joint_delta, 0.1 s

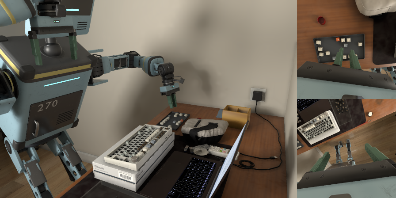R joints 157 32 -78 95 -53 115 -105, 400 -149 1216, 1 0 -100, 0 -100 0, 110. L joints 127 101 -102 116 -97 72 8, 393 531 858, 25 -1 -97, -13 -99 -2, 20. Torso joints 361. Base. Camera 1073 -561 1319, -59 75 -31, 79 61 -2

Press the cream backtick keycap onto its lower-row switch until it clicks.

L466538485449482440528500 B500500500
